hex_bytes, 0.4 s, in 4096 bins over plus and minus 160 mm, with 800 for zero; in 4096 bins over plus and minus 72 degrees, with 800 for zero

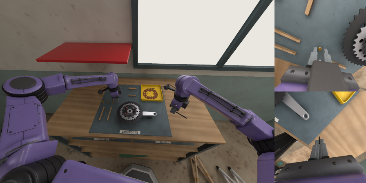R 218 474 301, 0 100 0, 64 0 77, 4. L -159 556 444, 0 100 0, 25 0 -97, 22. Base. Head 13 46. Camera 598, 0 72 70, 100 0 0

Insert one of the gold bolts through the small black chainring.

800800800800800800FFF7FF7FA866800800800C49800800800800800
